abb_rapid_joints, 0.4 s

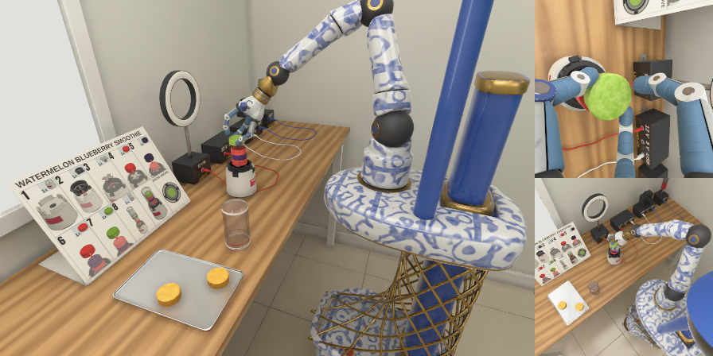R joints 57 22 65 121 2 16 25, 555 78 222, 52 35 -78, 81 -50 32, 44, tips 0 -39 146, 17 10 143, -26 18 146. Torso joints 584. Base. Camera 2 920 585, 40 -79 -47, -90 -44 -3
MoveAbsJ [57.2,21.9,65.1,121.0,1.7,15.8,24.6], vmax, fine, tool0;
g_MoveTo 44.4;
Set_thumb [0.0,-38.7,146.3];
Set_index [17.5,10.3,143.0];
Set_middle [-25.8,18.2,146.2];
Set_torso [583.6];
Set_base [0.0,0.0,0.0];

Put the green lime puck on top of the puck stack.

MoveAbsJ [55.6,22.0,63.1,121.2,1.2,15.4,25.3], vmax, fine, tool0;
g_MoveTo 35.9;
Set_thumb [0.0,-36.0,145.3];
Set_index [25.4,14.9,145.4];
Set_middle [-26.0,12.1,145.2];
Set_base [0.0,0.1,0.0];
